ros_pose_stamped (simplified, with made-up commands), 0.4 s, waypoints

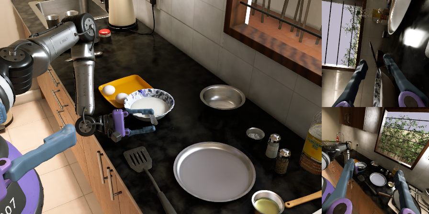R 352 -63 504, 13 99 -7, 99 -13 -2, 100. L 329 499 81, 92 40 0, 15 -35 -92, 42. Camera 610 -346 781, -22 78 -59, 96 27 -1
right_pose: {position: {x: 0.3522, y: -0.0632, z: 0.5045}, orientation: {x: -0.555, y: -0.476, z: -0.508, w: 0.456}}
right_gripper: {position: 0.1000}
left_pose: {position: {x: 0.3290, y: 0.4991, z: 0.0815}, orientation: {x: -0.656, y: 0.263, z: -0.495, w: 0.505}}
left_gripper: {position: 0.0419}

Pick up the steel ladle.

right_pose: {position: {x: 0.3523, y: -0.0634, z: 0.5045}, orientation: {x: -0.555, y: -0.476, z: -0.508, w: 0.456}}
left_pose: {position: {x: 0.3370, y: 0.5030, z: 0.0803}, orientation: {x: -0.657, y: 0.261, z: -0.493, w: 0.507}}
